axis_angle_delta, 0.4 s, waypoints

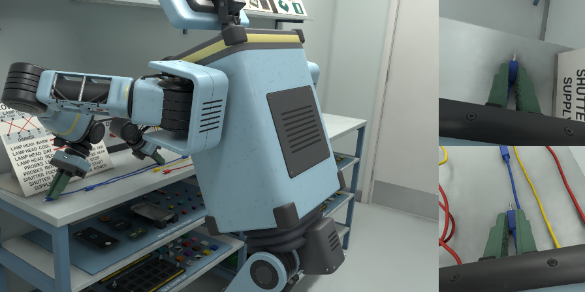R 451 -120 869, -6 -74 -67, -100 9 -1, 11. L 452 308 866, 0 62 -79, 100 0 0, 11. Base. Camera -552 945 1338, 55 -79 -27, -81 -58 5

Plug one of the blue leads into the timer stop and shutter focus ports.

right position: 0.0 0.3 1.8; rotation: 0.60 -0.76 0.26 0.1; gripper: 0.0
left position: 0.1 -0.2 1.8; rotation: -0.71 -0.65 -0.26 0.1; gripper: 0.0
base: 0.0 0.0 0.0
